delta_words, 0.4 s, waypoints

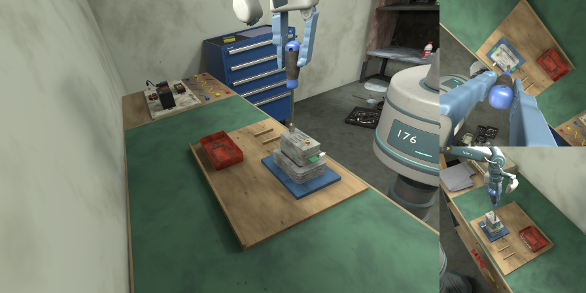R 126 155 520, 1 100 0, -78 1 62, 32. Base. Camera 1317, -9 57 82, 99 16 0

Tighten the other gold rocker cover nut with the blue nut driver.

R right 6 away 7 cw 29 tipright 1 close 14
